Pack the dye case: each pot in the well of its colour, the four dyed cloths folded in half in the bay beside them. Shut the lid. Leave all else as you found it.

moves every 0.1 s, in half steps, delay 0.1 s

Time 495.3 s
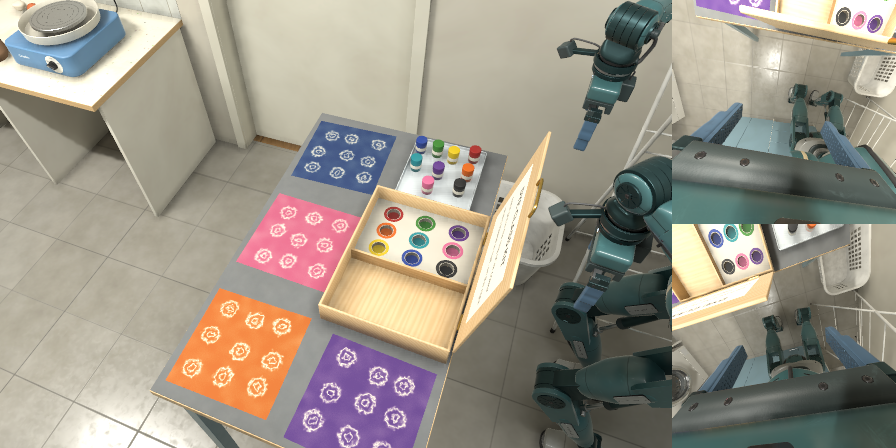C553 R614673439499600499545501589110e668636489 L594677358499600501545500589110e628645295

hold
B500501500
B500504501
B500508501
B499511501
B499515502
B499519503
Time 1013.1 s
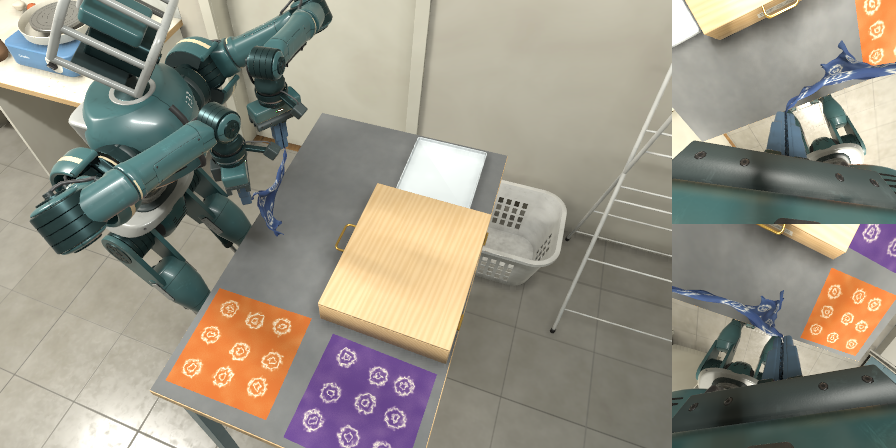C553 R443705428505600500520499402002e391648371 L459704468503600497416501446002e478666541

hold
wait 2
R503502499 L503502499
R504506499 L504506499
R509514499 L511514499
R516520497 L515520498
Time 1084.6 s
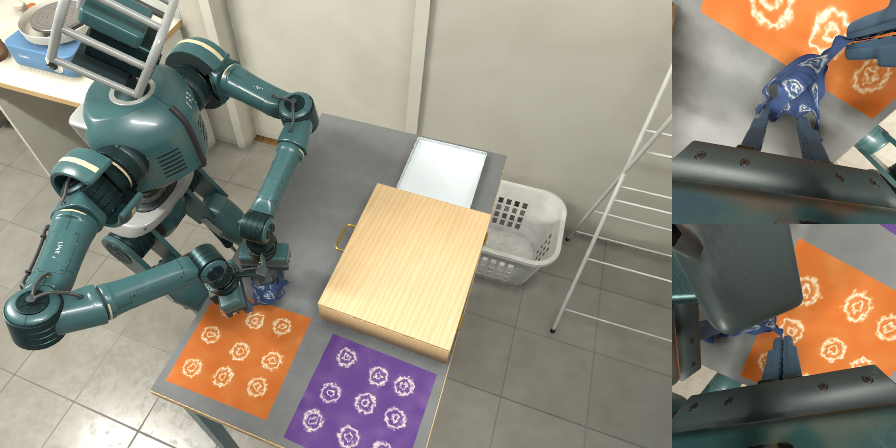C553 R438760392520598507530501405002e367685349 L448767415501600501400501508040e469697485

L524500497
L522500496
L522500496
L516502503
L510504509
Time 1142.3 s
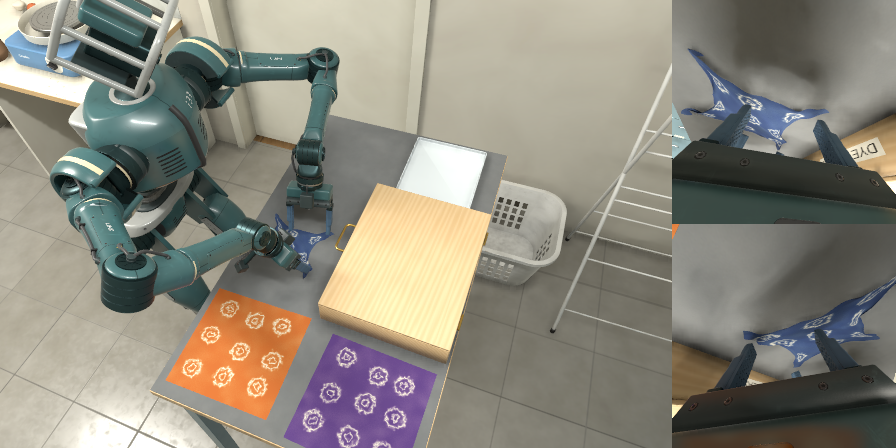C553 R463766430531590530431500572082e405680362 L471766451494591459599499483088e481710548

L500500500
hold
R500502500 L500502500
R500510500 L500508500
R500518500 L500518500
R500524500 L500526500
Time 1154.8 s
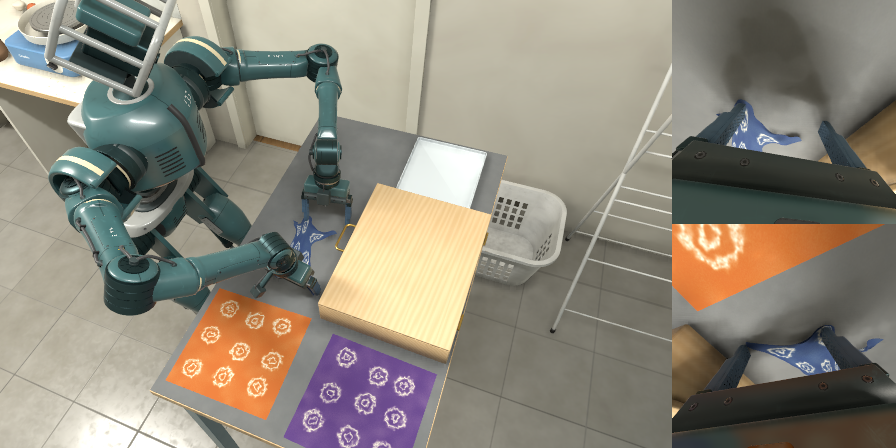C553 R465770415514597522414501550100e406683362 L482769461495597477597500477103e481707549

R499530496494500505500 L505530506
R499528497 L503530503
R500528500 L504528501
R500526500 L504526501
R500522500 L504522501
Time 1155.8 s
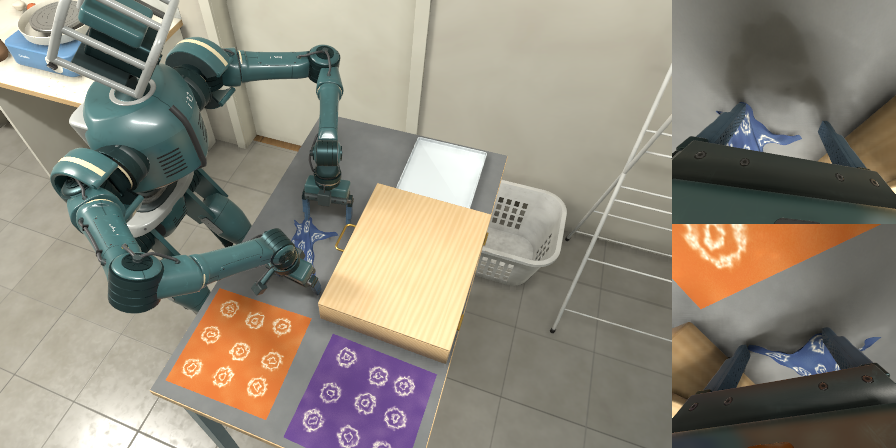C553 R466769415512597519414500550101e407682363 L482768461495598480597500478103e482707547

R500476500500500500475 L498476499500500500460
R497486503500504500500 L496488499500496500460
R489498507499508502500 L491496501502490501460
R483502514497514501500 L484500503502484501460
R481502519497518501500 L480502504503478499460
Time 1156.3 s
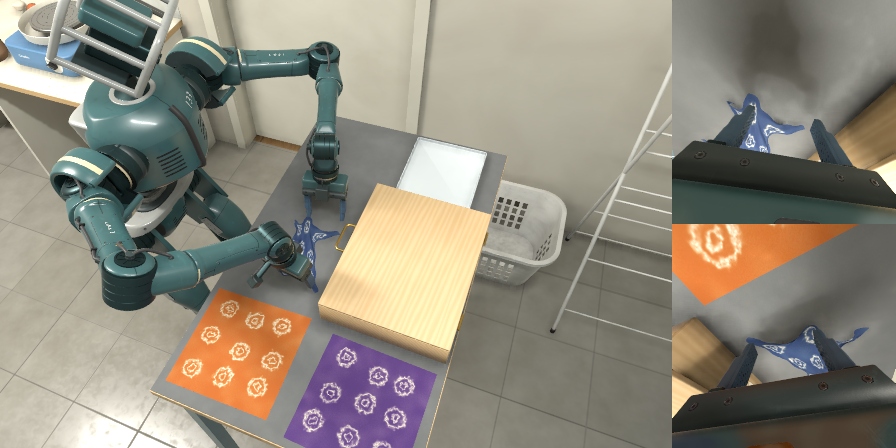C553 R464765416512598518416500554076e405679363 L481764461496598481598500482074e482704548

R479502521499518502500 L478502504503476499460
R477502520499518504500e507482511 L478502504504476499500
R477500520497520503500e509482511 L478502504504476501500
R479500521497520501500e506496506 L478502504502478501500
R477502520497518501500e503510499 L478502504503478499500
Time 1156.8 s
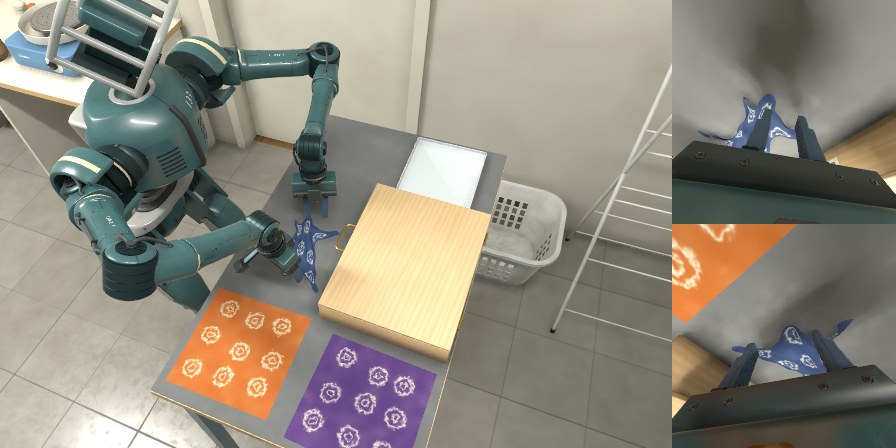C553 R458765422513598514427500568076e407675365 L475764462501598483600500505030e482704547

R478502518497518503500e506508502 L476502503504476499500
R478500518499520504500 L478502504504476501500
R479500521499520502500 L480502504502478501500
R480502519497518501500 L480504504503478499500
R482506517497516501500 L482508503503480499500
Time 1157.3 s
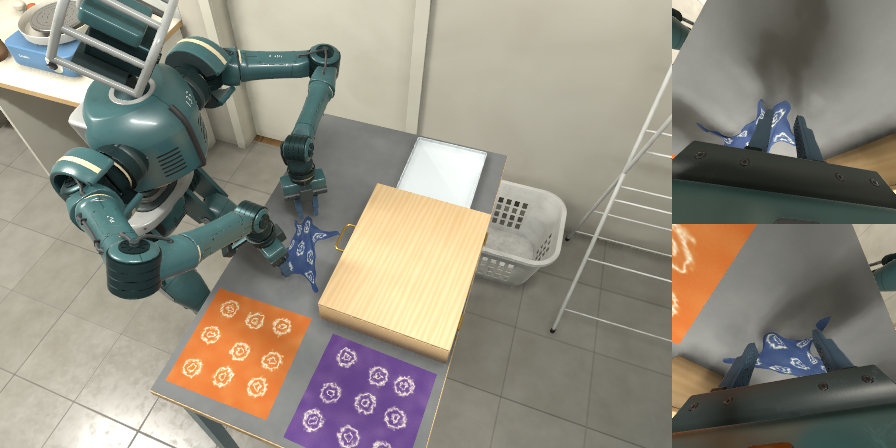C553 R452765427513599510441499580076e408675366 L469764463505599486597499526030e482705545

R485510514499512502500 L487512502502484501500
R489512509499508502500 L493514502502490501500
R494512506 L496512501
R497512503 L498508499
R500510500 L500506500500500500500
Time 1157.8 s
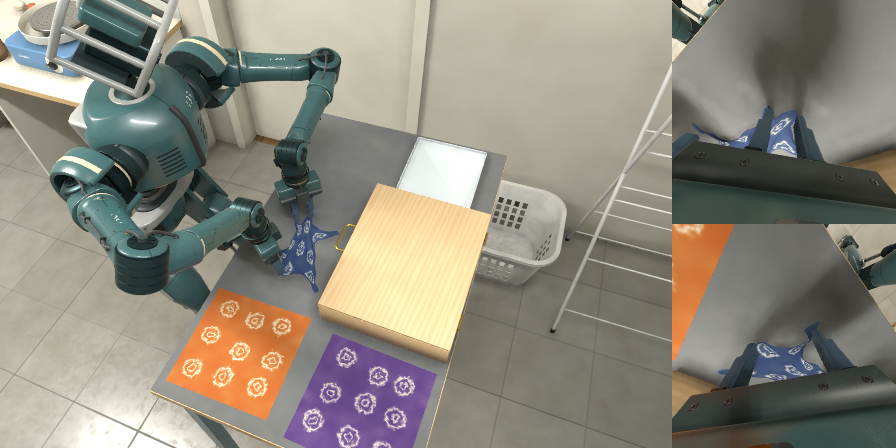C553 R449767430512599508447500585076e411675368 L466767464506599488593499536030e482707544

hold
R500502500 L500502500
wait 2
R503500503501498498496 L499500496498502499497
R505500506501496496500 L498500493498504499500
R507500511501492496500 L495500490496506499500
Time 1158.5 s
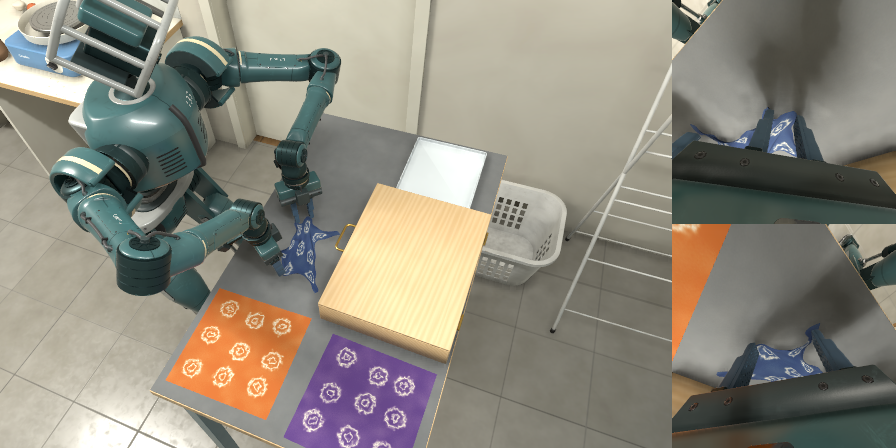C553 R449768430513599508447500585072e411676368 L467768463506599487593499536027e482707543

R509500511503490497500 L493500487494506498500
R508504509 L497504491
R503510505501498498500 L499510496
R501510503 L501510498
R500506500 L500506500
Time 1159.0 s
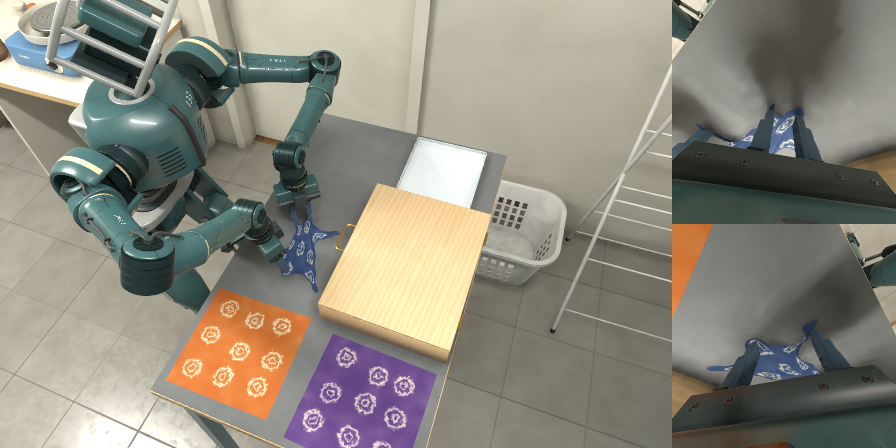C553 R451769432515598511442500582072e412678369 L466769461507598484595499532027e482708542

hold
L499502502
hold
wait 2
R500502500
R500506500 L500506500
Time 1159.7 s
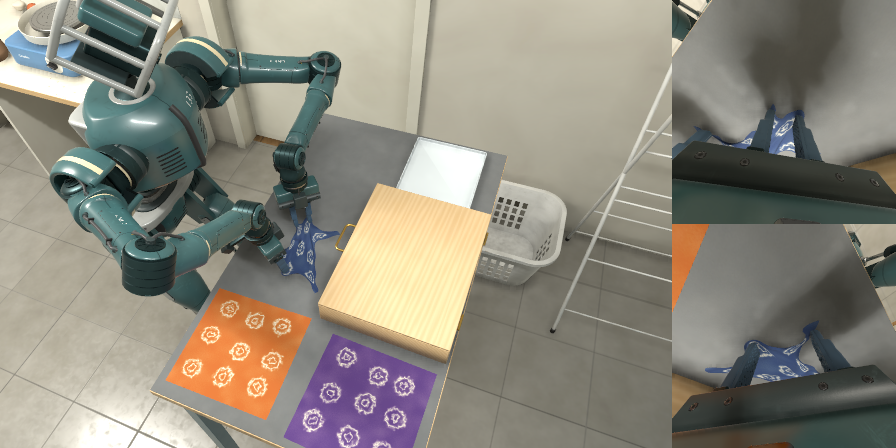C553 R451770432515598511442500582072e413678369 L466770461507598484595499532027e482709542

R500512500 L500512500
R500514500 L500516500
R500520500 L500522500
R500524500 L500528500
R500528500 L500532500
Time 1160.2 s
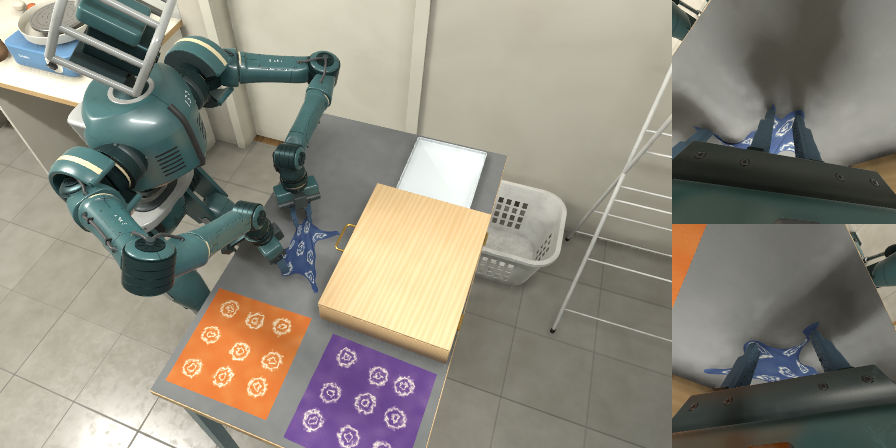C553 R451771432516598511442500582072e413679369 L466770461507598484595499532026e482709543

R500530500
L500534500
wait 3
L500532500
hold
hold
L500532500502502501500
R498530499499498502500 L497534501503504499500
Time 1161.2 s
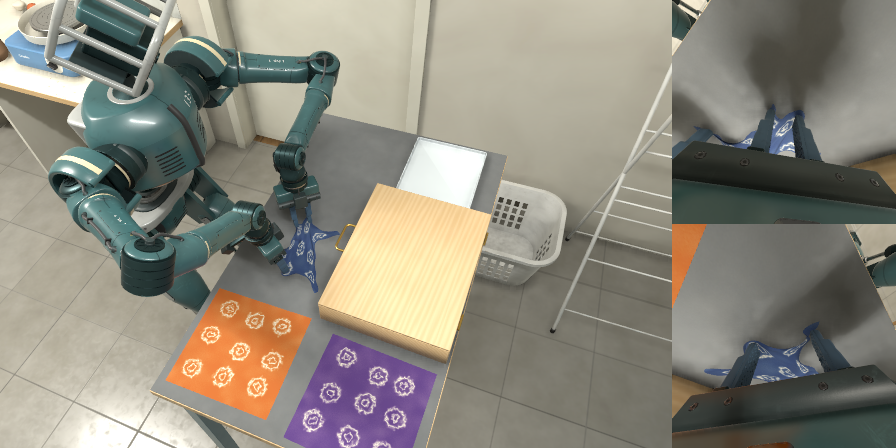C553 R451771432516598511442500582072e413679369 L466770461507598483595499532026e482709543

R498530499499496502500 L497534501503506499503
R496530499499494502500 L497534503502512501500
R495530496499490502500 L494534505504516501506
R493530496499488502500 L492534506504520501500
R490532493499486502503 L487534508504524501506
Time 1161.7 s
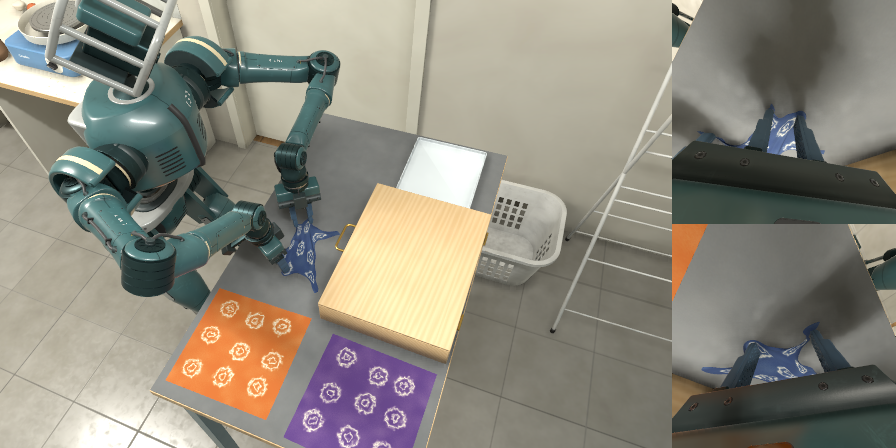C553 R451771432515598511439500579072e413679369 L466770461506598483597499523030e482709543

R488532492499482502500 L486536512504526501500
R486532491499480504500 L481536515506526502509
R485532489497480503500 L480538519506526502500
R485532487497480503503 L478538518506524502508
R483532486497478503500 L479538521508522502500
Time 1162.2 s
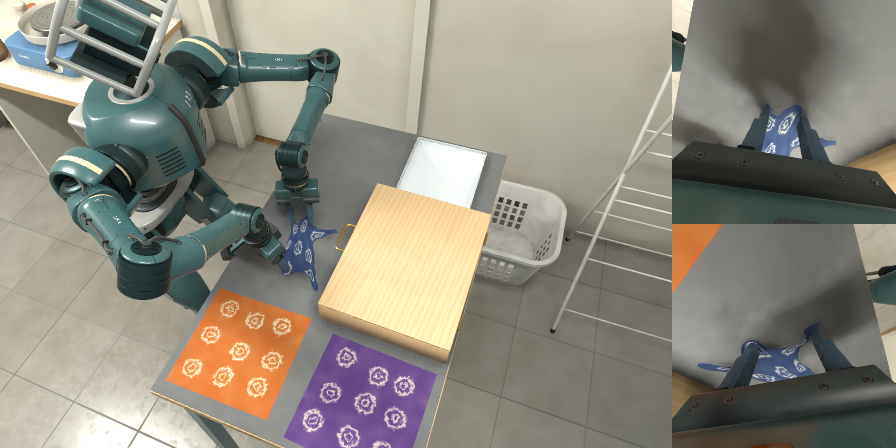C553 R449771432515598514429500570075e411679367 L465770461503598480600498501043e482708544

R481532486497480503503 L479538521508520502509
R480534483496480505500 L481538521508518500500
R480534483494482505504 L479538521508518500510
R480534483494484505500 L481538521508516500500
R478534483494484505504 L480538519506516500509
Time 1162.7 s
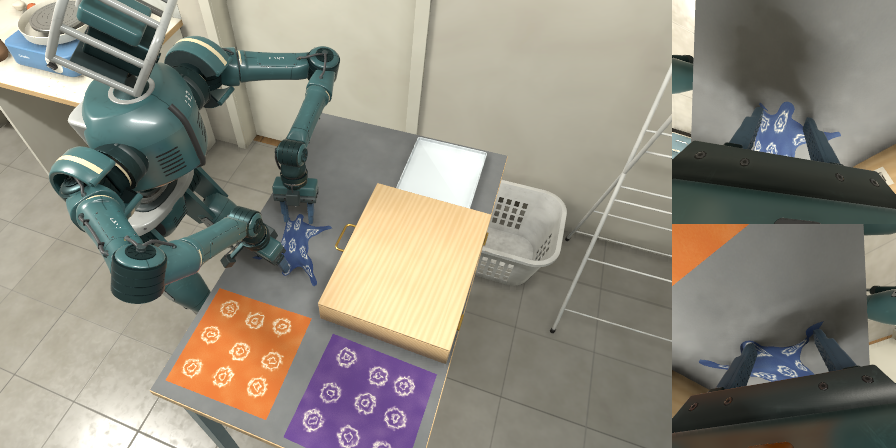C553 R448771431513598517419501558080e409679366 L463770463499598481599498486057e482708546

R479534481494484505500 L481538521506514500500
R479534481494484505504 L479536521506512500510
R477534480494484505500 L481536521506512500500
R477534480494484505504 L481538519504512499509
R477534480492486504500 L483536520505510497500
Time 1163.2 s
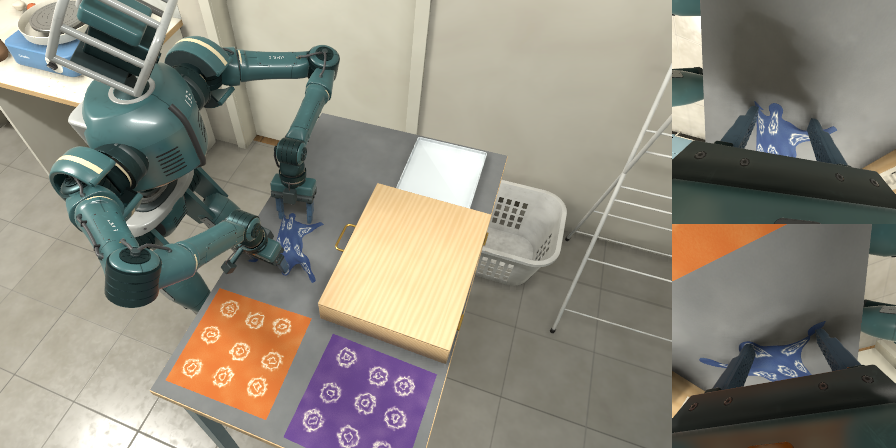C553 R446770430511597519411501546087e407679364 L461770465496598481597499476073e482707547

R477536480492488504504 L481536519507510498509
R479534479492488504500 L484536518507510498500
R479534479492490504504 L484536518505508497507
R479534481492490504500 L486536519505508497500
R481534481492492504503 L486538517505506497505
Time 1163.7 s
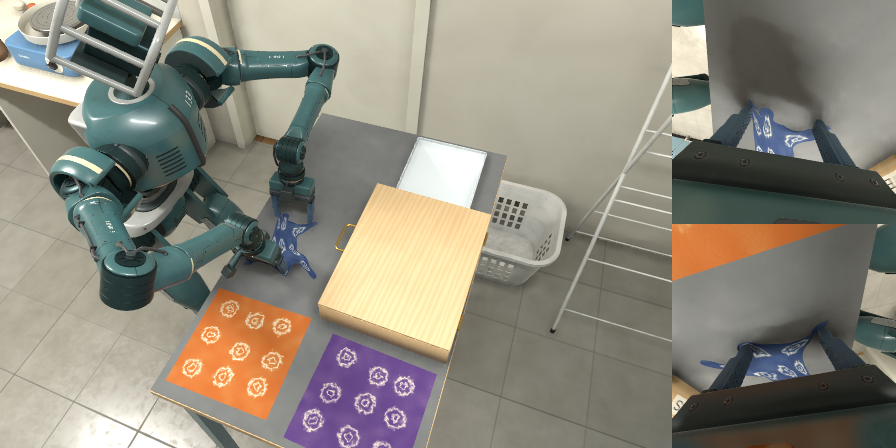C553 R444770429509597520407501538092e405679363 L459770466495598481596500471085e481707548

R483536482492494504500 L486536517505506497500
R483534482492496504500 L486536517505504497504
R483534482492496504500 L489536515505504497500
L489538515
hold
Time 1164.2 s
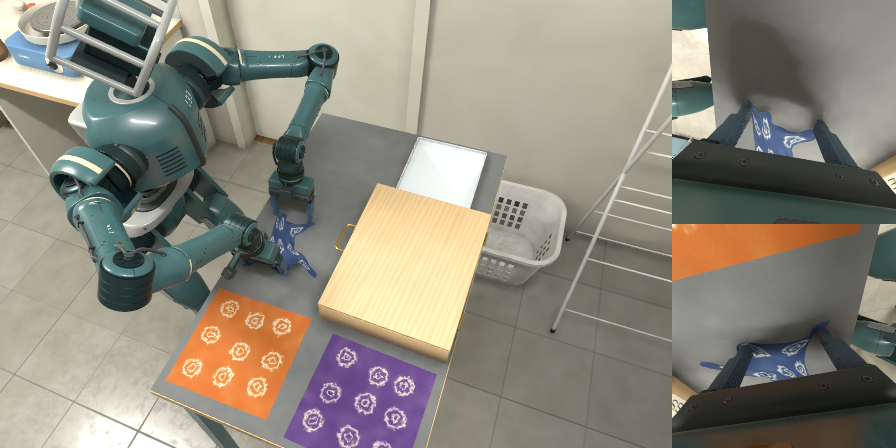C553 R443771428508598520406501534094e404679362 L458770466494598481595500469087e481707549

L490536514
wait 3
L492536512
L493536510
L495536509
R486536485 L498536506
L499536504
L501536503
L501534503
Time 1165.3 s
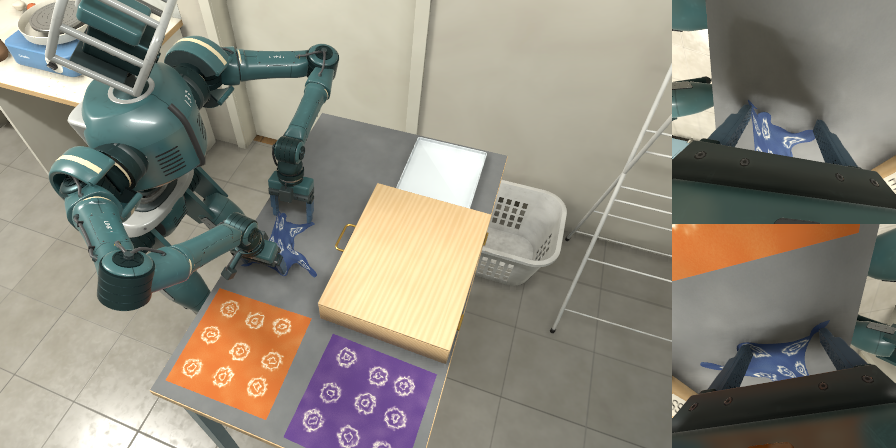C553 R443771428508598520406501534094e404679362 L458770466495598482595500469087e481707548

L501528503
L501520503
L501510503
L502498501
L502488501
R486534485 L501480496
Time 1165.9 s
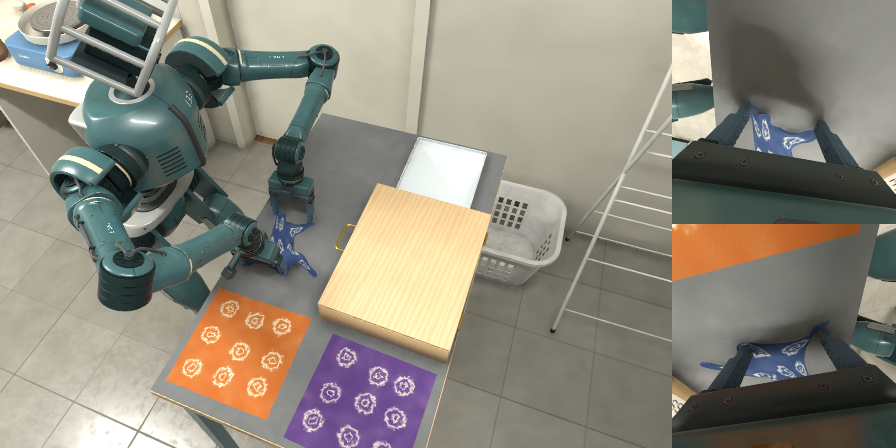C553 R443771428508598520406501534094e404679362 L458770467495599484595500469090e482707548

L501480496501502498460
L499488497501504498460
L494498498500506500460
L490502499500512500460
L485502500500518500460
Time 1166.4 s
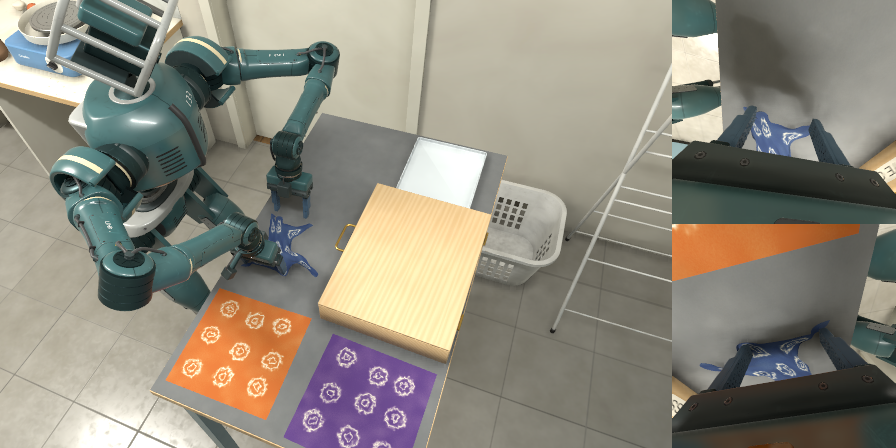C553 R443771428508598520406501534094e404679362 L458766467495599484594499466070e482705548

L484502499502520501460
L484502499502522501464
L481502500500522500500
L483502501500520500500
L483502501502520501500
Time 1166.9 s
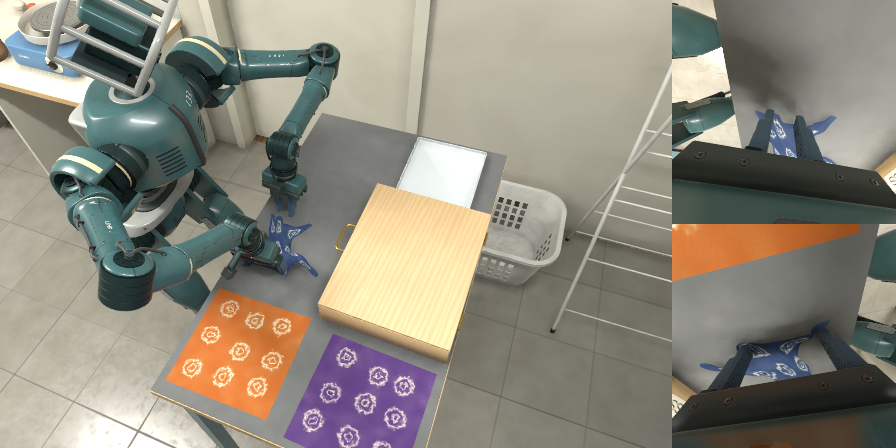C553 R443771428508598520406501534094e404679362 L453766468493599485586499449025e482705547

L484500499502518501500
L488500498500516500500
L492502500500512500500
L494502498502508501500
L496502499
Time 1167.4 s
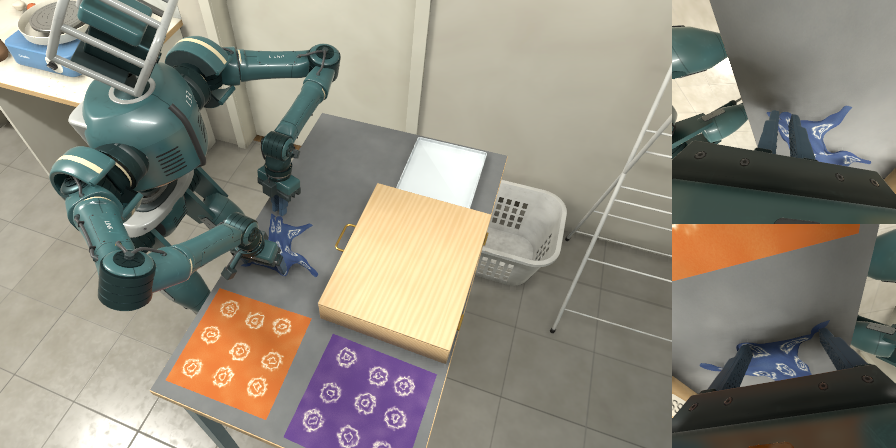C553 R443771428508598520406501534094e404679362 L450766468491599487577499436016e482705545

L499502497500502500500
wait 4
L501502496
hold
L501502496
hold
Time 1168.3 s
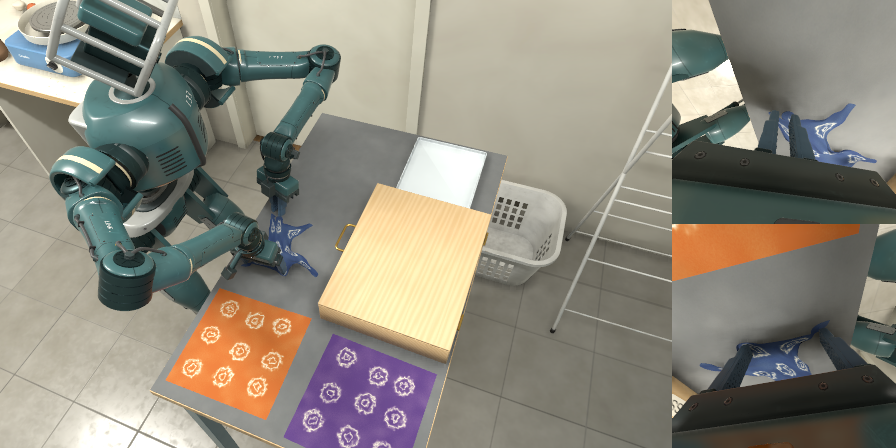C553 R443771428508598520406501534094e404679362 L449766468490599487575499434016e482705544

hold
L499500496500496500497
L498500493497492501500
L497502491494484505500
L495502488493478508500
L492500485491476508500
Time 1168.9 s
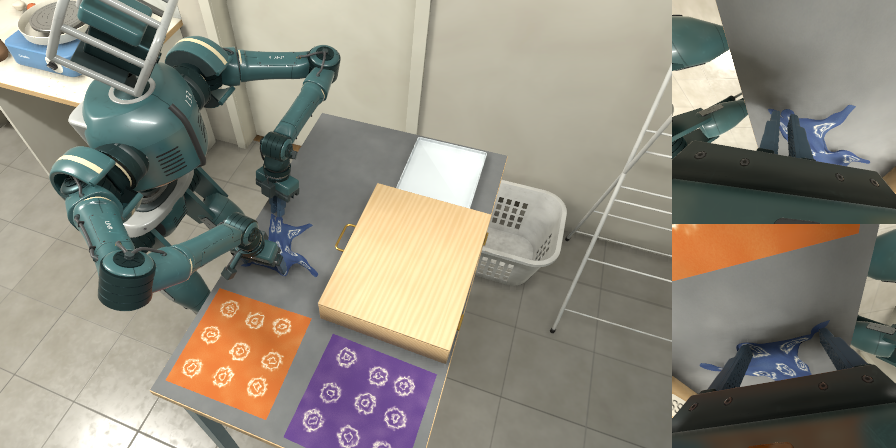C553 R443771428508598520406501534094e404679362 L448766467489598483581499441013e482706545

L492500485491476508500e497504510
L493504487491474508500
L495506488491476508500
L497510491494484505500
L499512496497494501500
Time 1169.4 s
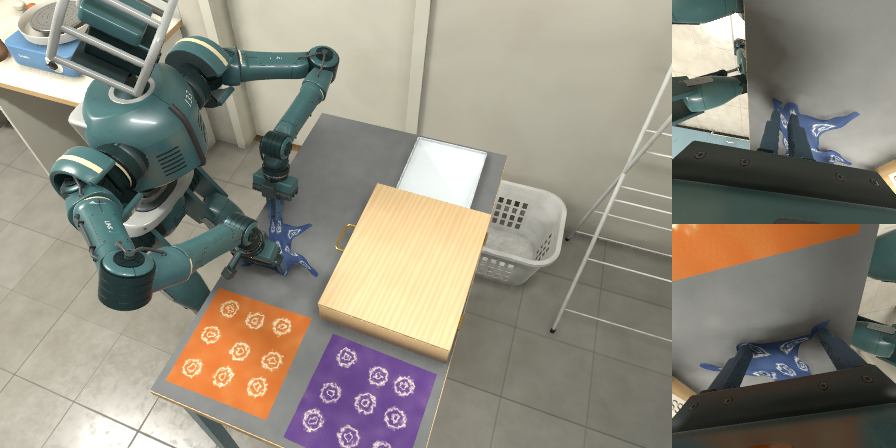C553 R443771428508598520406501534094e404679362 L446767464487595472592501460013e481709549

L499512497
L501510498
hold
L501504498
hold
